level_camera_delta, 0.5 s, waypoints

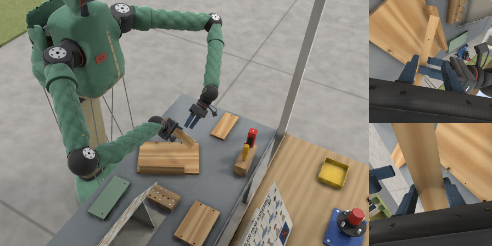R -13 1453 1370, 51 74 44, -55 67 -50, 50. L 50 1399 1370, -52 72 -46, -53 -69 -49, 45. Base. Camera 1612, 1 71 71, 100 -2 0

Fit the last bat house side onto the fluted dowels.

R495493480504501496490 L486511489498504501500 B500500500
